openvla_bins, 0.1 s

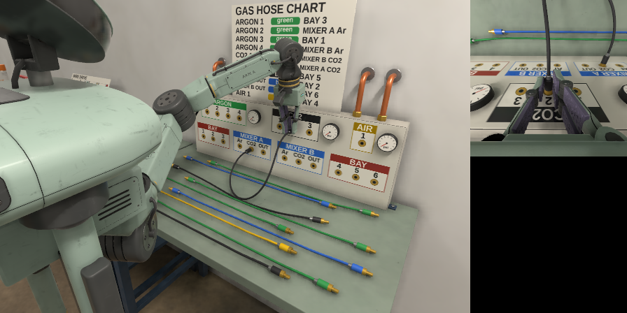R 184 -96 956, 14 82 56, -80 -24 55, 15. Base. Camera 519, -1 -91 -41

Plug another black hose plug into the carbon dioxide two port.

128 128 128 128 128 128 0 128 128 128
